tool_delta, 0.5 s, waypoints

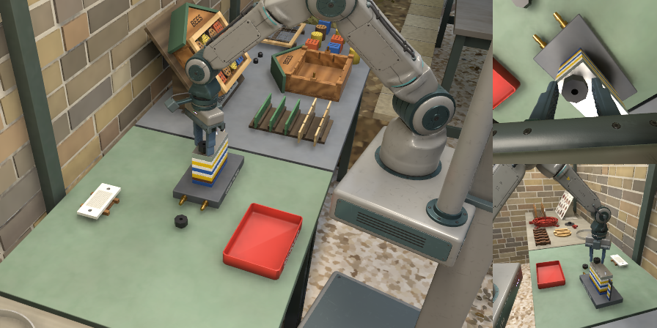R -72 794 1142, 1 100 -1, -59 1 81, 44. Base. Camera 944, 3 60 80, 100 -5 0

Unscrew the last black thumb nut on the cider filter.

R499500501500500624500 B500500500
